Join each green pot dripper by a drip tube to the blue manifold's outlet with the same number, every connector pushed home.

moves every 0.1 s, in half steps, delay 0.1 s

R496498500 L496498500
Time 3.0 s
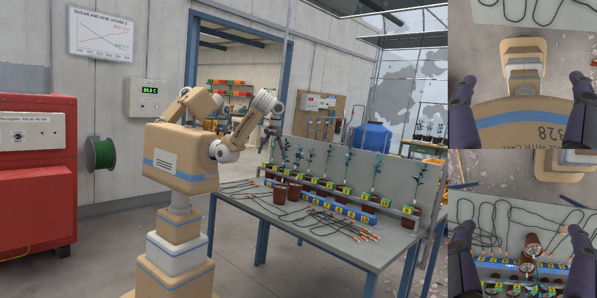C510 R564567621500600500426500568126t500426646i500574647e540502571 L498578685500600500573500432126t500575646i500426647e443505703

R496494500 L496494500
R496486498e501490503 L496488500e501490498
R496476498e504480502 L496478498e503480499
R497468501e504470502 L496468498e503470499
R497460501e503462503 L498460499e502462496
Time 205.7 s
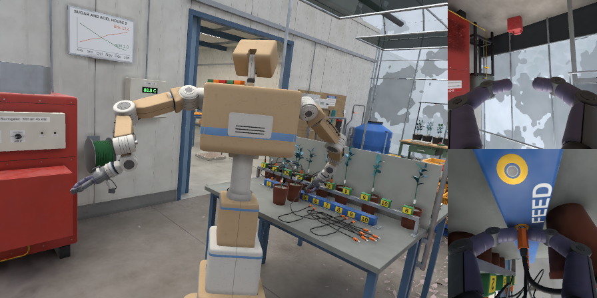C510 R645640704464583542419494442010t500486627i500513629e650547637 L361600523417551478526500403025t500521630i500480631e394527572

R501472498527504519500t500499500
R501470498529504519500t500500499i500500499
R501478498529502519500
R501488498526502516500
R500494500517502510500t500500501i500501500
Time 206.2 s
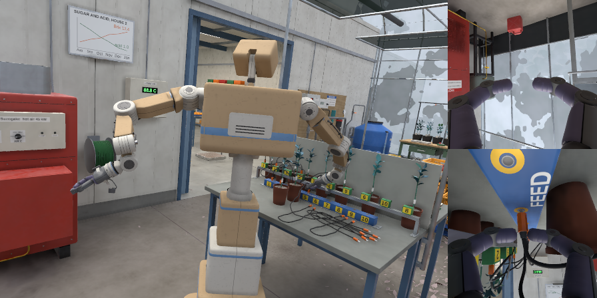C510 R645634704452563561418494443012t500485626i500514629e652549629 L361600523417551478526500403025t500521630i500480631e394527572

Rt500498502i500502501
Rt500498503i500503501
Rt500498503i500503502
Rt500504502i500497501
R501496498t500505501
R499494497t500505500i500495500
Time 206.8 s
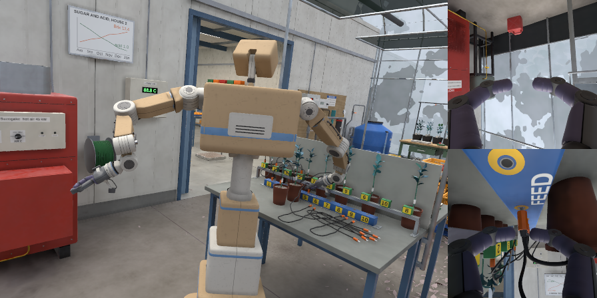C510 R645634705451559565418494443016t500484630i500516630e651551629 L361600523417550478526500403025t500521630i500480631e394527572

Rt500504500i500495500
Rt500503500i500495500
Rt500498500i500495500
Rt500505496i500490494
Rt500514490i500478484
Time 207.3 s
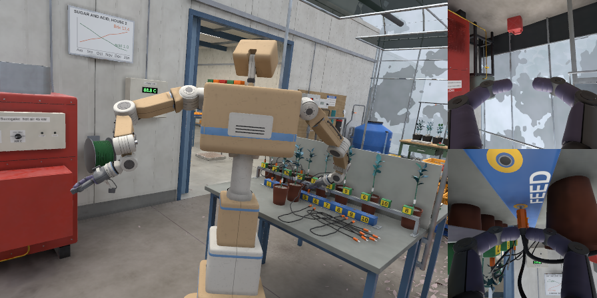C510 R645633704451559565418494443006t500489630i500511631e651551628 L361600523417551478526500403025t500521630i500480631e394527572

Rt500521484i500471474
Rt500521484
Rt500521483i500470473
R501500498t500521484i500470474
R501506498
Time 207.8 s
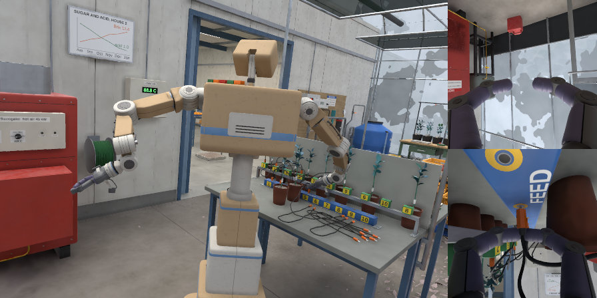C510 R645633705451558565418494443000t500491628i500508629e651551628 L361600523417550478526500403025t500521630i500480631e394527572

R503512499t500520485
R501518498i500470475
R499524497
R498528495t500519487i500470477
R500530491
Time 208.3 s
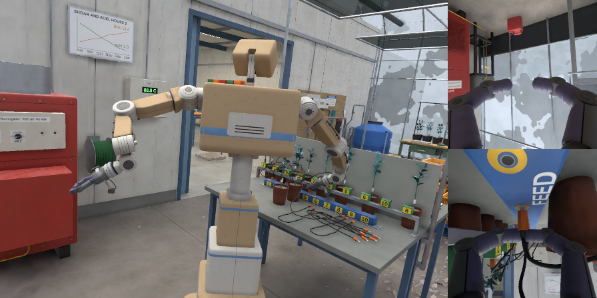C510 R645634706451558565418495443000t500493626i500508627e649551632 L360601523417551478526500403025t500521630i500480631e394527572

R498530490
Rt500518490i500471480
hold
hold
R499512493t500516492i500474484
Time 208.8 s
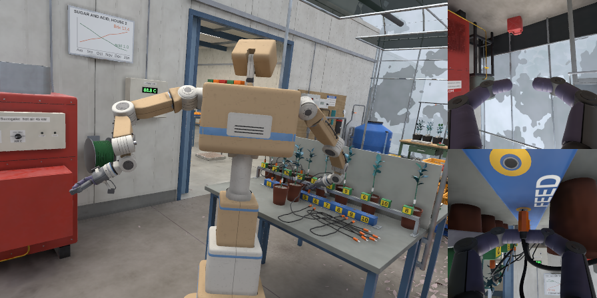C510 R645635706451558565418496443000t500493624i500508625e647552634 L360601522417551478526500403025t500521630i500480631e394528572

R499498497t500506499i500486495
R500494500t500494504i500503503
R500494500t500491504i500509504
R500494496t500490503i500510503
R500494491i500510503
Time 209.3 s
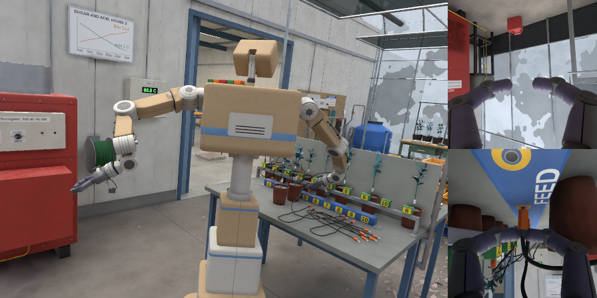C510 R645634706451559564418494443006t500488629i500511629e650551630 L361600523417550478526500403025t500521630i500480631e394528572

R502494490t500498500i500505501
R502494490i500501500
Ri500498499
hold
hold
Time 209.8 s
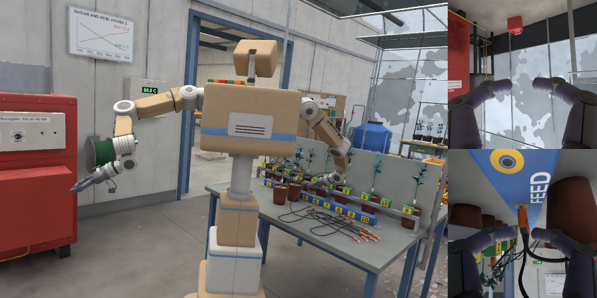C510 R645633704451559565418494443020t500482630i500518631e652550627 L361600523417550478526500403025t500521630i500480631e394527572

Rt500505500i500495500
hold
Ri500495500
Rt500503500i500495500
Rt500503500i500495500
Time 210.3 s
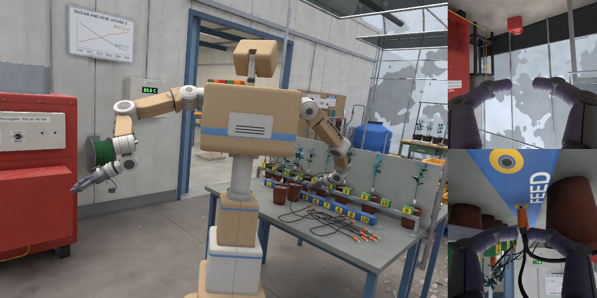C510 R645633704451559565418494443009t500487630i500513631e651550627 L361600523417550478526500403025t500521630i500480631e394527572

Rt500503500i500495500
Rt500503498i500494497
Rt500513491i500480486
Rt500521484i500470474
Rt500523481i500468470
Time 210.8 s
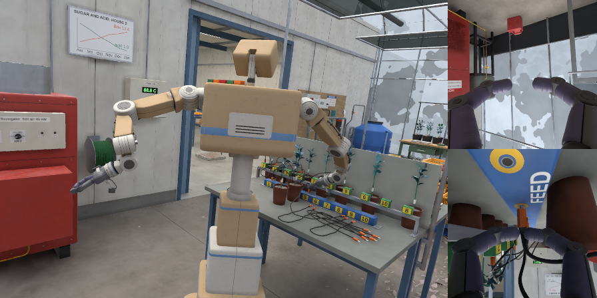C510 R645633704451559565418494443005t500488630i500510631e651550627 L361600523417551478526500403025t500521630i500480631e394527572

Ri500468470
Rt500522482i500470474
hold
Rt500521484
hold
